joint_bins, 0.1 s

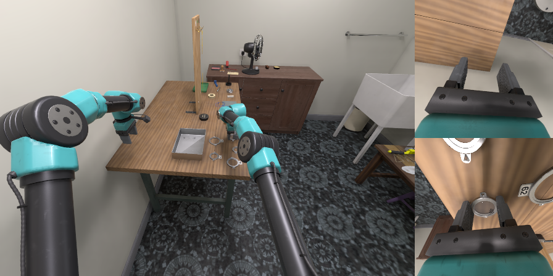R joints -2 74 36 -22 66 11, 874 -247 19, 11 0 -99, 2 100 0, 47. L joints -3 45 73 -22 64 93, 741 300 166, 1 0 -100, -98 18 -1, 60. Camera 55 -8 692, 77 -7 -63, -10 -100 0

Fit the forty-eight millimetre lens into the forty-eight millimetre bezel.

128 127 131 128 127 129 118 128 128 128 128 128 128 163
